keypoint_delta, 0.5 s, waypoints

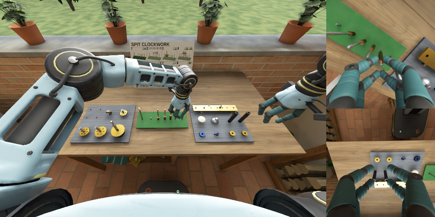R 406 344 230, 0 100 0, -100 0 0, 29, tips 19 -22 131, 19 22 131, -19 22 131, -19 -22 131. L 78 460 324, 0 100 0, 84 0 54, 6, tips 19 11 130, 19 -11 131, -19 -7 131, -19 4 131. Base. Head 0 52. Camera 551, 0 79 61, 100 0 0

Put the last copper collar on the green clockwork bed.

R500500500505500500496500500t500500500i500500500m500500500r500500500 L500528500504499503496499498t500503500i500496500m500497500r500503500 B500500500
